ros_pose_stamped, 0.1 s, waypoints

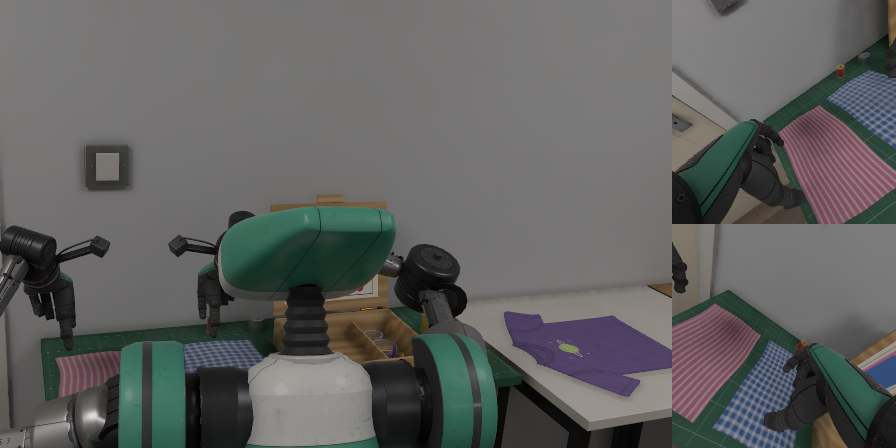R 523 101 917, -2 7 -100, 99 16 -1, 45, tips 15 4 125, 15 84 126, 6 44 74, -10 40 65, -21 39 59. L 504 340 911, 0 -18 -98, -100 -3 1, 49, tips 15 -2 125, 15 -89 125, 6 -44 74, -10 -40 66, -21 -39 60. Base. Camera -799 210 1502, 93 -24 -28, -22 -97 8
right_pose: {position: {x: 0.5231, y: 0.1015, z: 0.9169}, orientation: {x: -0.648, y: -0.761, z: -0.019, w: 0.029}}
right_gripper: {position: 0.0449}
right_thumb: {thumb_x: 0.0153, thumb_y: 0.0039, thumb_z: 0.1252}
right_index: {index_x: 0.0154, index_y: 0.0838, index_z: 0.1256}
right_middle: {middle_x: 0.0060, middle_y: 0.0437, middle_z: 0.0736}
right_ring: {ring_x: -0.0097, ring_y: 0.0402, ring_z: 0.0653}
right_little: {little_x: -0.0212, little_y: 0.0389, little_z: 0.0590}
left_pose: {position: {x: 0.5035, y: 0.3395, z: 0.9107}, orientation: {x: 0.715, y: -0.693, z: 0.062, w: 0.067}}
left_gripper: {position: 0.0492}
left_thumb: {thumb_x: 0.0152, thumb_y: -0.0019, thumb_z: 0.1251}
left_index: {index_x: 0.0149, index_y: -0.0885, index_z: 0.1252}
left_middle: {middle_x: 0.0062, middle_y: -0.0437, middle_z: 0.0744}
left_ring: {ring_x: -0.0097, ring_y: -0.0404, ring_z: 0.0662}
left_little: {little_x: -0.0215, little_y: -0.0386, little_z: 0.0599}
base: {forward: 0.0000, left: 0.0000, turn_left: 0.000}

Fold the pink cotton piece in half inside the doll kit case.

right_pose: {position: {x: 0.5628, y: 0.1847, z: 0.8669}, orientation: {x: -0.636, y: -0.770, z: -0.026, w: 0.036}}
right_gripper: {position: 0.0472}
right_thumb: {thumb_x: 0.0153, thumb_y: 0.0040, thumb_z: 0.1241}
right_index: {index_x: 0.0154, index_y: 0.0896, index_z: 0.1256}
right_ring: {ring_x: -0.0098, ring_y: 0.0402, ring_z: 0.0662}
right_little: {little_x: -0.0210, little_y: 0.0389, little_z: 0.0590}
left_pose: {position: {x: 0.5470, y: 0.3500, z: 0.8507}, orientation: {x: 0.717, y: -0.683, z: 0.096, w: 0.097}}
left_gripper: {position: 0.0484}
left_thumb: {thumb_x: 0.0153, thumb_y: -0.0037, thumb_z: 0.1242}
left_index: {index_x: 0.0149, index_y: -0.0893, index_z: 0.1257}
left_ring: {ring_x: -0.0097, ring_y: -0.0404, ring_z: 0.0660}
left_little: {little_x: -0.0213, little_y: -0.0386, little_z: 0.0599}
base: {forward: 0.0003, left: -0.0004, turn_left: 0.000}
